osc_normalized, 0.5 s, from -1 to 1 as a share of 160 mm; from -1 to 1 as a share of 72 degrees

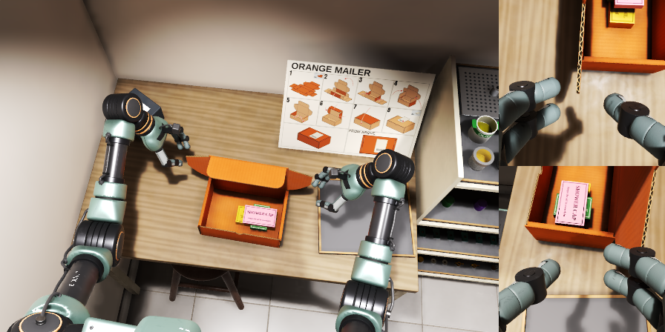R 575 -200 213, -6 60 -80, 98 18 6, 34, tips 0 -26 145, 12 25 147, -12 25 147. L 621 189 219, 1 -47 -88, -100 -1 -1, 34, tips 0 26 145, 12 -25 147, -12 -25 147. Base. Camera 78 -105 1398, 41 8 -91, 18 -98 0

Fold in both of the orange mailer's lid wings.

[0.290, 0.137, 0.029, -0.109, 0.016, -0.109, 0.46, 0.000, 0.000, 0.000, 0.000, 0.000, 0.000, 0.000, 0.000, 0.000, 0.002, 0.003, -0.002, 0.000, 0.000, 0.000, 0.46, 0.000, 0.000, 0.000, 0.000, 0.000, 0.000, 0.000, 0.000, 0.000, 0.000, 0.000, 0.000]
